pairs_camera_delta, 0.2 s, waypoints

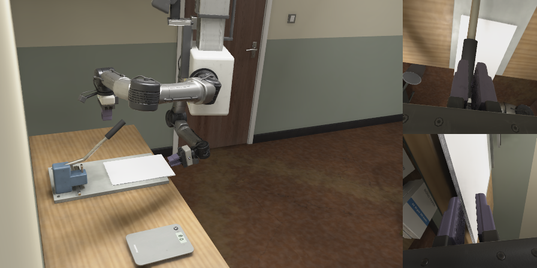R -149 136 1980, -90 32 -28, -14 -85 -51, 18. L -395 -73 1657, -7 90 43, -40 -42 81, 9. Base. Camera 1877, 7 -90 -43

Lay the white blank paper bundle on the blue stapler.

R: position x=-10 y=-3 z=-9 rotation rx=+2.0 ry=+1.9 rz=-3.7 | L: position x=+0 y=+0 z=+0 grip=+1 | base forward=+0 left=+0 turn_left=+0.0
